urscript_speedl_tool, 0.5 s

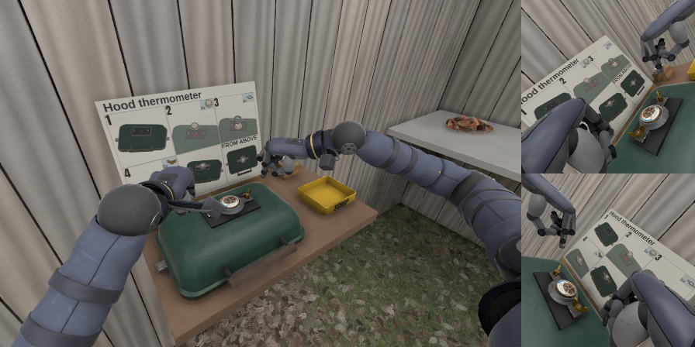R 16 340 542, -43 89 16, -83 -45 31, 0, tips 21 45 80, 17 47 124, 6 44 75, -10 40 66, -22 39 59. L -149 340 427, 0 89 46, 0 46 -89, 0, tips 20 -43 95, 16 -62 128, 5 -43 86, -10 -40 67, -22 -38 60. Camera 486, 1 53 85, 100 -2 0

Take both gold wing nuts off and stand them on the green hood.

speedl(in_tool([0.000, 0.000, 0.000, 0.00, 0.00, 0.00]), a=5) # right
rq_move(255) # right
set_thumb([0.000, 0.000, 0.000]) # right
set_index([0.000, 0.000, 0.000]) # right
set_middle([0.000, 0.000, 0.000]) # right
set_ring([0.000, 0.000, 0.000]) # right
set_little([0.000, 0.000, 0.000]) # right
speedl(in_tool([0.000, 0.000, 0.000, 0.00, 0.00, 0.00]), a=5) # left
rq_move(0) # left
set_thumb([-0.006, 0.082, 0.013]) # left
set_index([0.010, -0.043, -0.009]) # left
set_middle([0.002, -0.112, 0.044]) # left
set_ring([0.000, 0.000, 0.000]) # left
set_little([0.002, 0.000, 0.000]) # left
